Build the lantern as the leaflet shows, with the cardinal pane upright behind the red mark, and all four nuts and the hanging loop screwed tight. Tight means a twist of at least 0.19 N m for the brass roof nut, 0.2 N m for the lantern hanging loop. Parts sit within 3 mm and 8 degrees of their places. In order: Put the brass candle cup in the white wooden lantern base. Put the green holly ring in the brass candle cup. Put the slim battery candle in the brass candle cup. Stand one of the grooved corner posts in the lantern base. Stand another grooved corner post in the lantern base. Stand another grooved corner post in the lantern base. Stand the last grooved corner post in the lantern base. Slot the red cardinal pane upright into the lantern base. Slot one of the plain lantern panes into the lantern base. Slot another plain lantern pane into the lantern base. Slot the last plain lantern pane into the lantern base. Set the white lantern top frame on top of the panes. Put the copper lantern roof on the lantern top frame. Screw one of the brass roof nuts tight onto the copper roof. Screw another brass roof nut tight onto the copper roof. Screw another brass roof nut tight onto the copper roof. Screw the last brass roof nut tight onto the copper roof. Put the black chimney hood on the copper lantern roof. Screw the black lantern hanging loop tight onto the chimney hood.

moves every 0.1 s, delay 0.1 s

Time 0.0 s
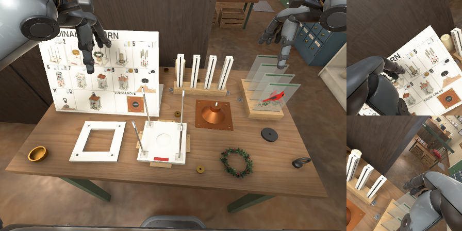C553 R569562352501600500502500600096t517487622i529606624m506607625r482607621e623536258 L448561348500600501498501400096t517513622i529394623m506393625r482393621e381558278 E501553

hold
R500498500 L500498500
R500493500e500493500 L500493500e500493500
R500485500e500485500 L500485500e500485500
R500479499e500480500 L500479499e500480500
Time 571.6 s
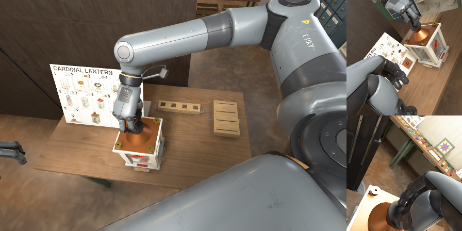C558 R468617318499600499468499405019t517529622i525562624m506568622r487540561e556546335 L390607278499600500439499421044t517484623i526423625m506423625r487460566e386529181 E477557

R499499500500487500500t500488500i501514500m500510501r500500503
R500500500500485500500t500488501i501511501m500508502r500500504
R501501500500487500500t500494501m500503501r500500503
R501502500500490500500m500499501r500500502
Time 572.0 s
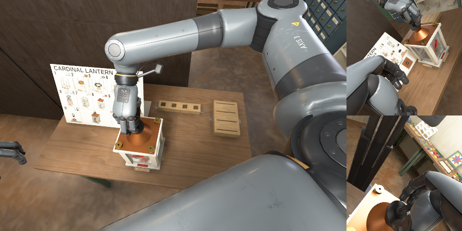C558 R468617318499600498487498401042t516518623i526575625m506578624r487540565e551547335 L390607278499600500439499421044t517484623i526423625m506423625r487460566e386529181 E477557

R500502500500494500500m500497500
Rm500498500r500500501
R501500500500499500500
R501500500
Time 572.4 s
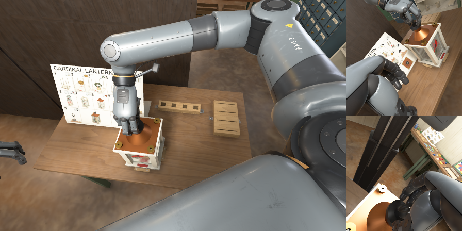C558 R468617318499600498493498400040t516518624i526575625m506575624r487540566e550548335 L390607278499600500439499421044t517484623i526423625m506423625r487460566e386529181 E477557

hold
hold
Rt500504500i500495500m500496500
R499500500t500505500i499494500m500495500
R499500500501500500500i499494500m500495500
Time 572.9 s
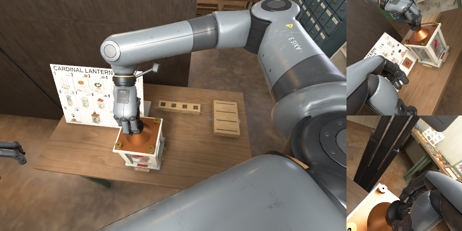C558 R467617318499600498493498400035t516521624i526572625m506572624r487540567e550548335 L390607278499600500439499421044t517484623i526423625m506423625r487460566e386529181 E477557

Rt500504500i499494500m500495500
R500500500500501500500t500504500i499494500m500495500
Rt500504500i499493500m500495500
R501500500500502500500t500504500i499493500m500495500
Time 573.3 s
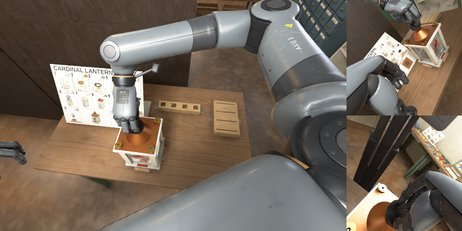C558 R467617318499600499492499400023t516525624i525564625m506566624r487540567e550548335 L390607278499600500439499421044t517484623i526423625m506423625r487460566e386529181 E477557

R501499500500505500500t500504500i499493499m500495500e504494500
R500500500500511500500t500504500i500498499m500495500
R500500500500517500500t501507498i499494498m500497498
R501500501500522500500t503522492i499487495m500491495r500500498
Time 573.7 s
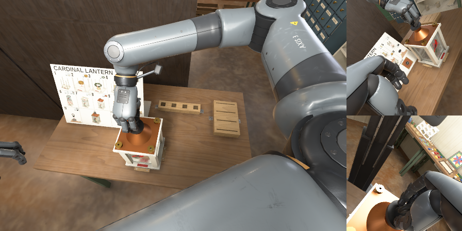C558 R467617318499600499476499403019t516527624i525562625m506563625r487540567e554546335 L390607279499600500439500421044t517484623i526423625m506423625r487460566e386529181 E477557

R500500501500526500500t505536484i498480492m500485491r500500497
R500500500500527501500t506538482i498478491m500482491
R499500500500526501500t507536483i498478491m500481491r500500497e521490495
R498501501500523500500t509534484m500480490r500500497
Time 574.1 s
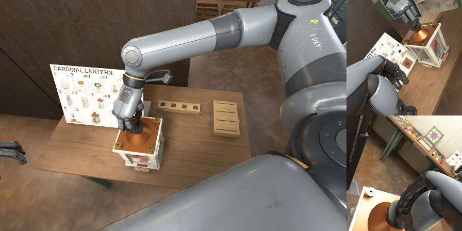C558 R467617318499600499442499419013t511532622i524557624m506564624r487540563e562544334 L390607279499600500439499421044t517484623i526423625m506423625r487460566e386529181 E477557

R498501501500518500500t512535484i499482493m500479490
R498501502500510501500i499484493r500500497
hold
Rt515536483m500479489r500501497
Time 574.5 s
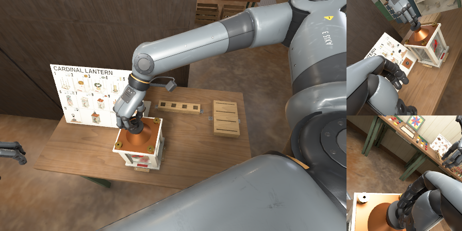C558 R467617318498600498429497429012t510531622i524556624m506564625r487540560e566542332 L390607279499600500439499421044t517484623i526423625m506423625r487460566e386529181 E477557

R498502502502501500500
hold
Rt515536483r500501498
R499500501500500500500
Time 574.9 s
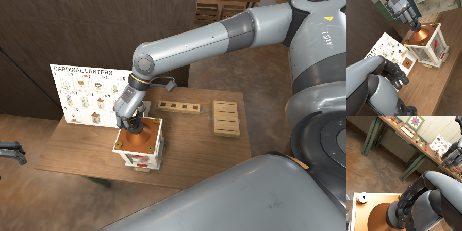C558 R467617318498600498429497429012t511531622i524556624m506563625r487541558e566542332 L390607279499600500439499421044t517484623i526423625m506423625r487460566e386529181 E477557

hold
Rt516536483r500501499
hold
R500500499500500500500
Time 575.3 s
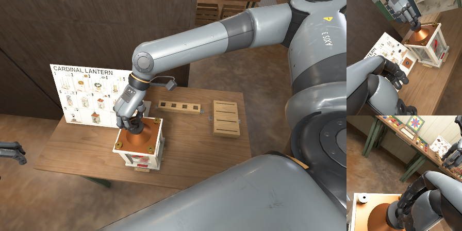C558 R467617318498600496430496428012t512531622i524556624m506563625r486543556e566543332 L390607278499600500439499421044t517484623i526423625m506423625r487460566e386529181 E477557

hold
hold
R500500499t516537482
R500500499500500500500
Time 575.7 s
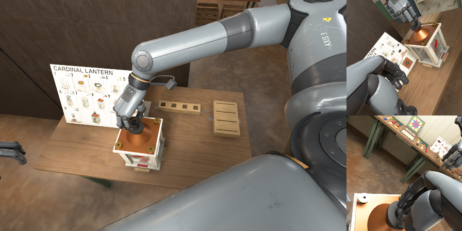C558 R468617318499600495431496428012t513531622i524556624m506563625r486543556e566543332 L390607278499600500439499421044t517484623i526423625m506423625r487460566e386529181 E477557

hold
hold
hold
hold
R500500500503503500500t510522493i499491497m500488495
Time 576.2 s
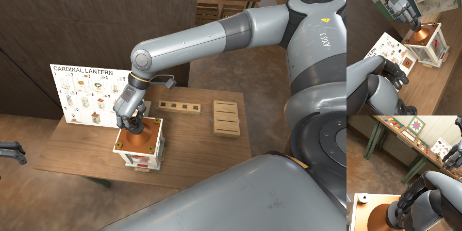C558 R468617318499600494432495427012t514531622i524556624m506563625r486543556e566543332 L390607278499600500439499421044t517484623i526423625m506423625r487460566e386529181 E477557

R499501500505504500500t501502500i500499500m500499500
Rt500499500i500501500m500501500
R500500501503500501500t501499500i500502500m500501500
R499500502502496501500t502499499i500503500m500502499
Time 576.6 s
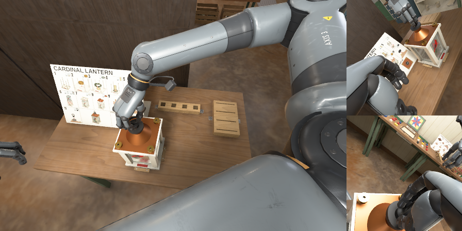C558 R467617318499600498430498429016t511528623i524557624m506565625r486543556e566542333 L390607279499600500439499421044t517484623i526423625m506423625r487460566e386529181 E477557

R499500502501492500500i500503500m500502499
R499500502500489500500t503494500i501512500m500507499r500499503
R499500501500486500500t503489500i502519500m500513499r500499505
R500501501500487500500t503491501i502520500r500500506
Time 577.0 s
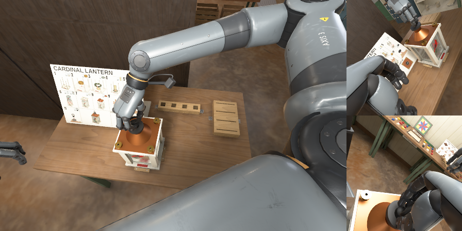C558 R467617318499600499443499418030t515523623i525568624m506572624r487542558e563544333 L390607278499600500439499421044t517484623i526423625m506423625r487460566e386529181 E477557

R500502500500489500500t502495501i501509501m500504500r500499505
R500502500500493500500i500500501r500499505
R500501499500497500500m500497501r500499504
Rt500501500r500499503
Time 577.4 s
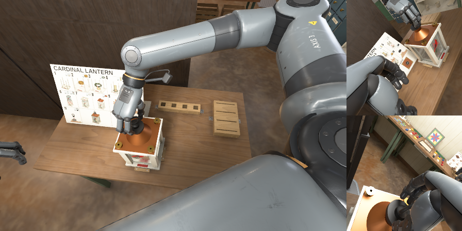C558 R467617318499600499452498412042t517518623i526577625m506576624r487541564e560546334 L390607278499600500439499421044t517484623i526423625m506423625r487460566e386529181 E477557

Rm500499500
R501500500
Rr500500501
Rt500502500i500497500m500497500
Rt500504500i499494500m500495500
R500500501t500504500
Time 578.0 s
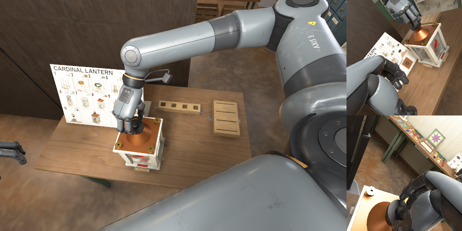C558 R467617318499600499452498412038t517519623i526574625m506574625r487540567e560546334 L390607278499600500439499421044t517484623i526423625m506423625r487460566e386529181 E477557

Rt500504500i499494500m500495500
Rt500504500i499494500m500495500
Rt500504500i499494500m500495500
R501500500500501500500t500504500i499494500m500495500
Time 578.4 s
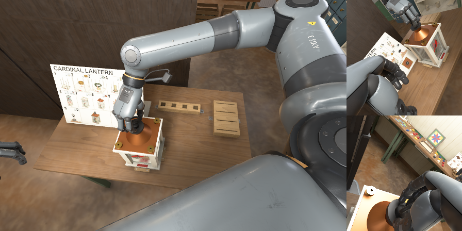C558 R467617319499600499452498412027t517524623i525566625m506567625r487540567e560546334 L390607278499600500439499421044t517484623i526423625m506423625r487460566e386529181 E477557

R501500500500502500500t500504500i499494500m500495500
R500500500500505500500t500504500i500499499m500498500e503494499
R500500500500511500500t500504500i500500499m500501500
R501500501500517500500t501506499i499494499m500496499
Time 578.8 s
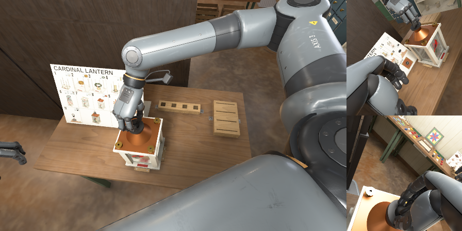C558 R467617318499600499447498415020t517527624i525563625m506564625r487540567e562544334 L390607279499600500439500421044t517484623i526423625m506423625r487460566e386529181 E477557

R501500501500522500500t502521493i499485496m500488495r500500497
R500500501500526500500t504533486i498478492m500481491
R500500501500527500500t506537482i498477490m500479489r500500497
R499499501501527500500t507535483r500500497
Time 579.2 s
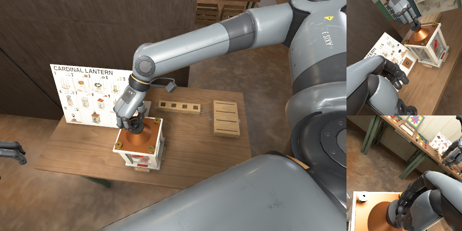C558 R467618318499600499422499438015t514531623i525561625m506564625r487540564e569541331 L390607279499600500439499421044t517484623i526423625m506423625r487460566e386529181 E477557

R499498501501523500500t510534484r500500497e509486495
R499498502501518501500m500478489r500500497
R499497502501510501500t513533485r500500497
R499497503501504500500
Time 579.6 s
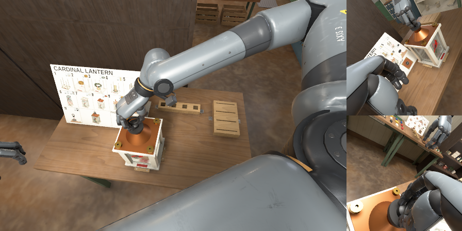C558 R467618318498600498407497463014t510532622i525560625m506565625r487540561e572538330 L390607279499600500439499421044t517484623i526423625m506423625r487460566e386529181 E477557

Rt515534484r500501497
hold
R500500500500500500500
Rt515534484r500501499
